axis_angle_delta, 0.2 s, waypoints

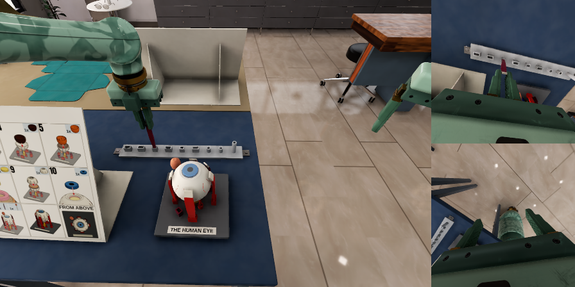R 455 -352 220, 1 -1 -100, -56 -83 0, 93. L 581 200 122, -1 0 -100, 1 -100 0, 10. Base. Camera 180 2 489, 67 2 -74, 3 -100 0

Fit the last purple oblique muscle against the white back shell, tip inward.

right position: 0.0 0.0 0.0
left position: 0.0 0.0 1.0; rotation: -0.07 0.99 -0.13 0.4; gripper: 0.7
base: 0.0 0.0 0.0
